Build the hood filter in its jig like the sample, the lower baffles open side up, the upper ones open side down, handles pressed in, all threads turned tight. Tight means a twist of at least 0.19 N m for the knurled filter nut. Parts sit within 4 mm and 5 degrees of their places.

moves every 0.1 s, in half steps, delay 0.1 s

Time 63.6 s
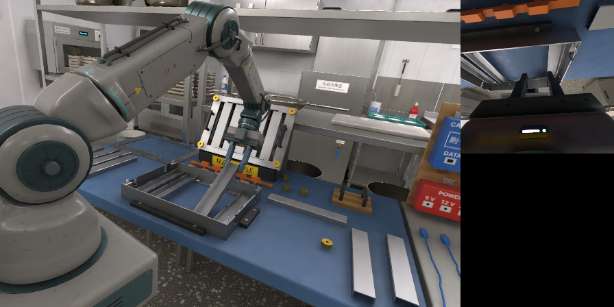C519 R510579433475583450589500455040e489486394

R501528503524500486500
R501536503532500484500
R502540501534500483500
R500542500534500483500
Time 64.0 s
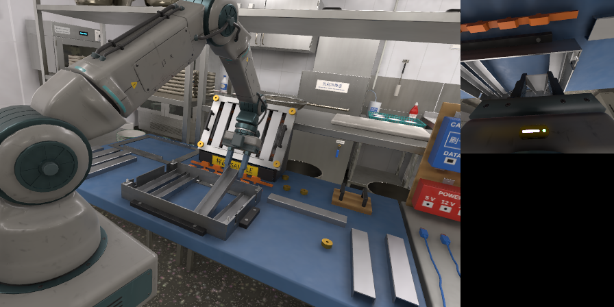C519 R510585433483593466589500455040e487481390

R500540500534500483500
R501540498530500485500
R499540497526500487500
R498538496522500490500
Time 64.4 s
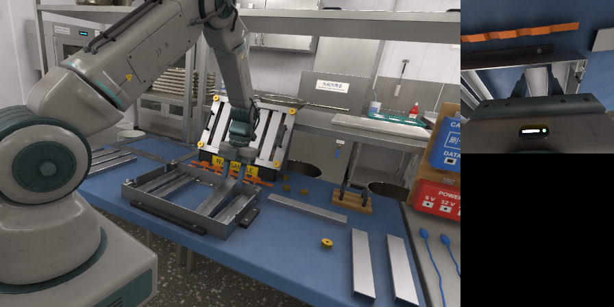C519 R511594434494599489589500455040e486474385

R498534496517500491500
R499530495510500494500
R499524495
R498514496
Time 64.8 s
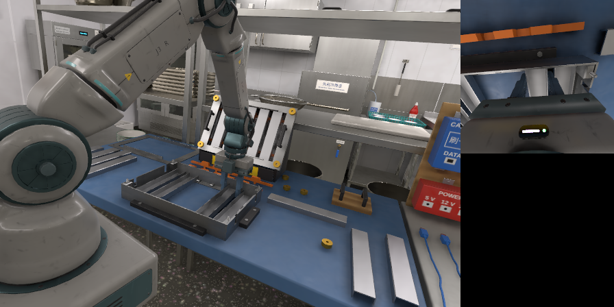C519 R510601434500600499589500455040e486473384

hold
hold
R500498500
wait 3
R500500500500500500510
R500500500500500500504
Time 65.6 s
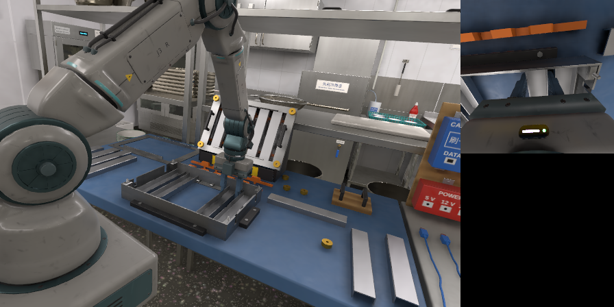C519 R510602433500600499589500455040e486474384

hold
hold
hold
hold
R499478497
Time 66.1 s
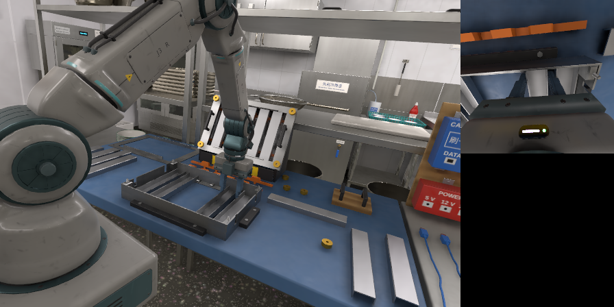C519 R510602433500600499589500455044e486474384

R499454497
R499426497
R506412494
R522422471
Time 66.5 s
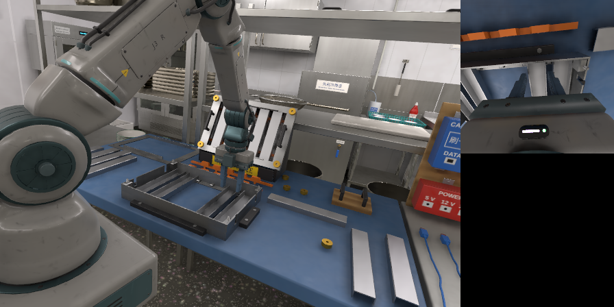C519 R510593433500600499589500455044e483469380

R542446446500498500500
R557474427
R562492418498498499506
R563500417
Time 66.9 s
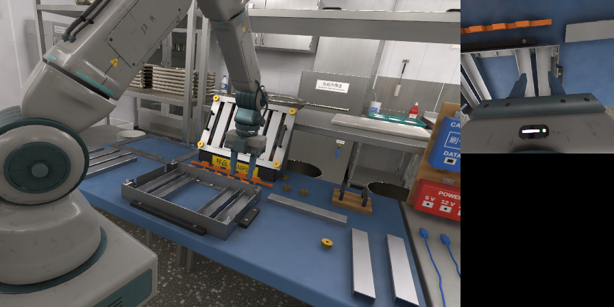C519 R518580423500600500590500456044e483462369

R563500417
R563500417500498500500
R563500417
R563500417
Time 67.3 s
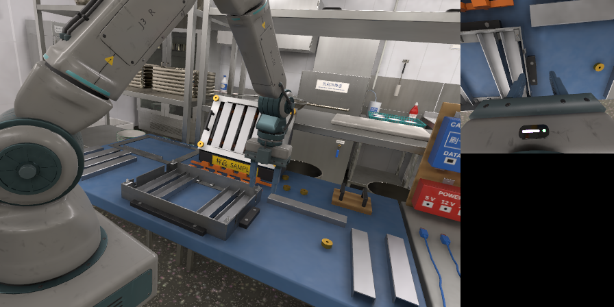C519 R532580405500600499590500457050e487460360

R563500417500498500500
R562500418
R562500418
R563500417
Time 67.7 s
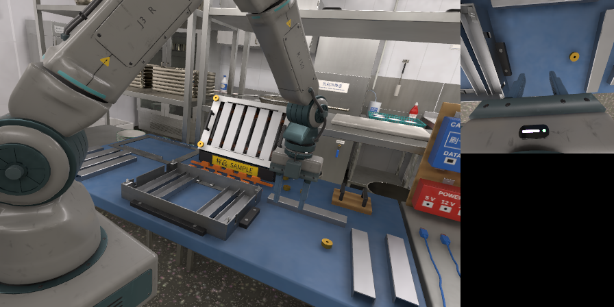C519 R546580387500600500591500458050e493461351

R563500417498498499500
R562500416
R562500416500498500500
R562498418
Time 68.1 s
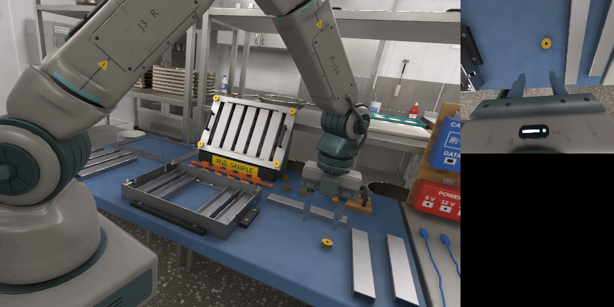C519 R559580369500600499591500459050e498464342

R560500422
R551500433498498499500
R541500443
R528500461
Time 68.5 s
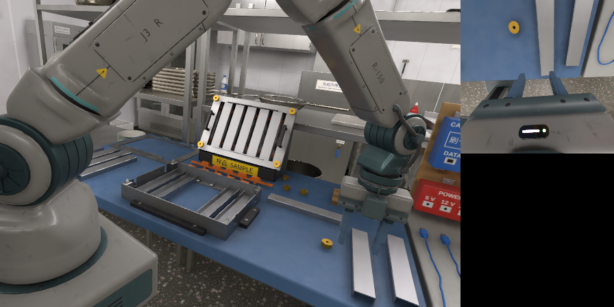C519 R572580352499600500592500460050e504469334

R518500478
R508498491
hold
R500500500
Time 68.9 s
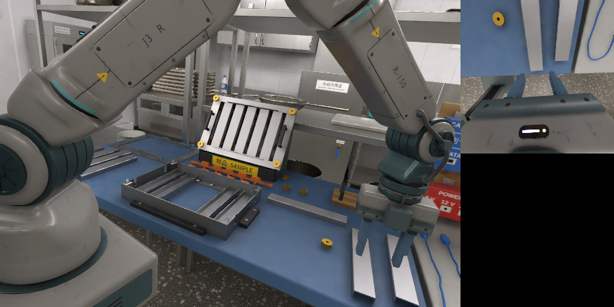C519 R577580346500600500592500461050e506471331

hold
hold
hold
R499518502e507508492
R498538503
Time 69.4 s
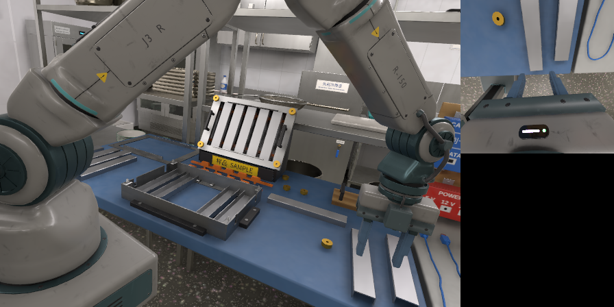C519 R577580346500600499592500461050e506471331

R496560502502500501500
R496572502
R497570501
R499556502
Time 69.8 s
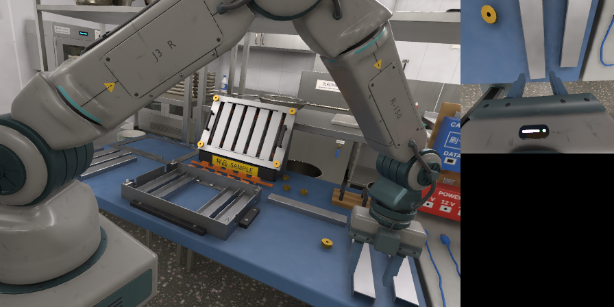C519 R576594347499600500592501461050e511476331

R499536502
R500522500
R500510500
hold
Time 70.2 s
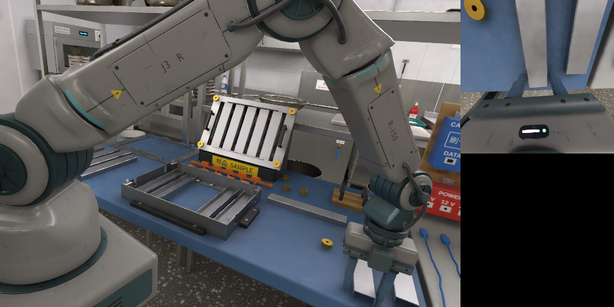C519 R576601347499600500592501460050e515481331

hold
R500500500500500500497
R500500500500500500496
R500500500500500500497
hold
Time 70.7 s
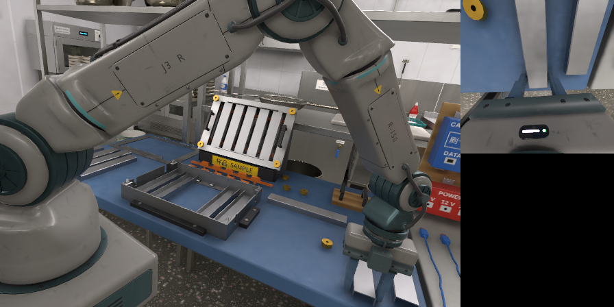C519 R576601347500600500592500461046e515481331

R500500500500500500497
hold
R500500500500500500497
hold
hold
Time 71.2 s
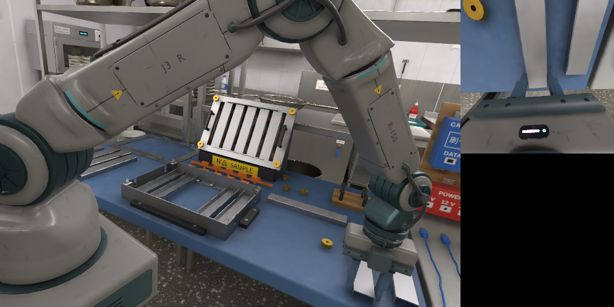C519 R576601347500600500592500460040e515481331

hold
R501478503
R503456506
R506430513501500498500
R508412518
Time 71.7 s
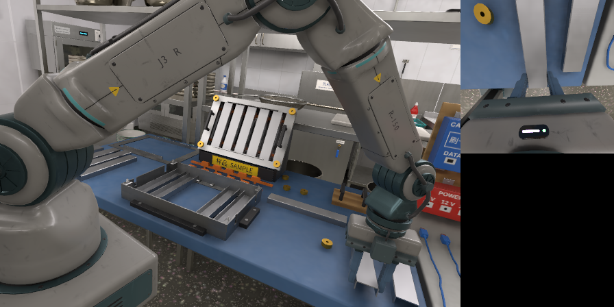C519 R576595348500600500592500461040e513479332

R509404524503500499500
R512406530505500499500
R515408537506500497500
R518408541509500496500
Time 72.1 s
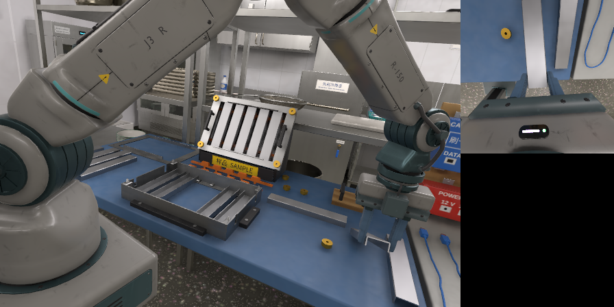C519 R579575354501600503592500461040e506471332

R516408540509500496500
R515410537509500496500
R514408531512500495500
R510410522513500494500
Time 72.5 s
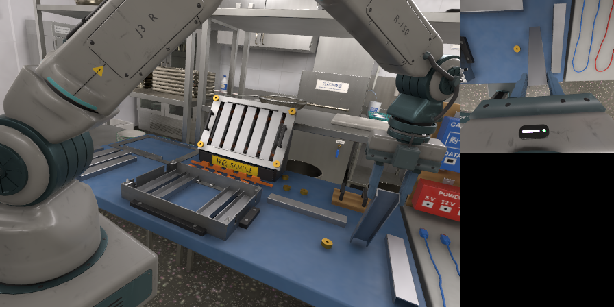C519 R582555362504599510592500461040e501466333

R506420513513500494500
R504434509509500496500
R502454508506500497500
R501474505505500499500
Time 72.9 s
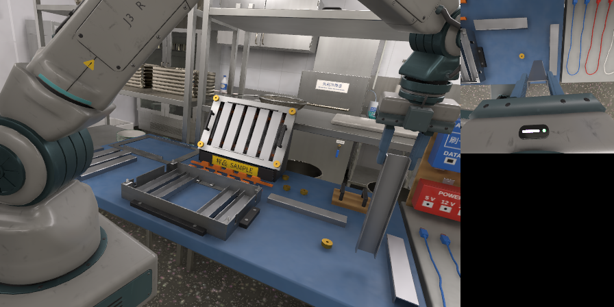C519 R584538365508598518592500461040e497462332

R500488500
R501496498
hold
hold
R500476500500500500495
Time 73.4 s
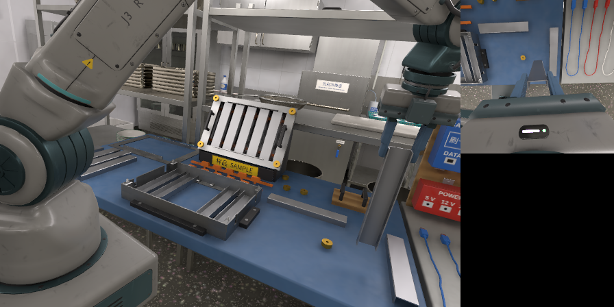C519 R584536366508598519592500461040e496461331

R495454504
R470456524494500503500
R441474544487502506500
R425494560483502506500
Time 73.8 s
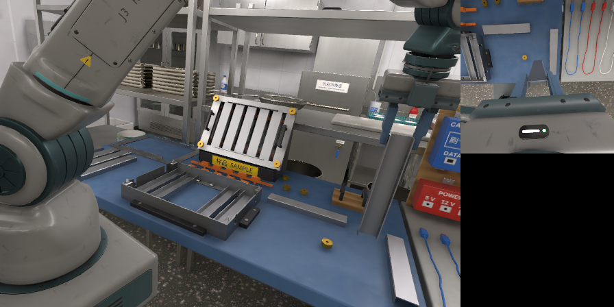C519 R582529367507598518592501461040e493460333

R417508565482502508500
R416514564482502510500
R417514565482502510500
R417512565483500509500
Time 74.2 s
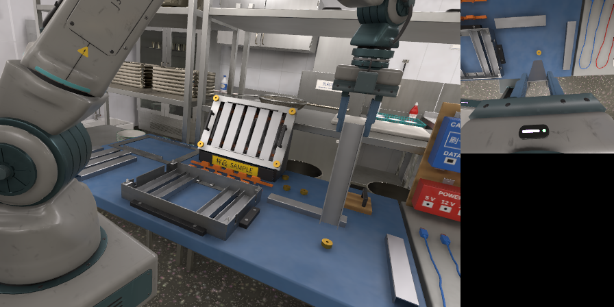C519 R564530381502600504591500459040e485455341

R416514564483500509500e483496529
R416514564483502509500e489500531
R417514565482502510500e492502537
R416512567481502509500e494504541
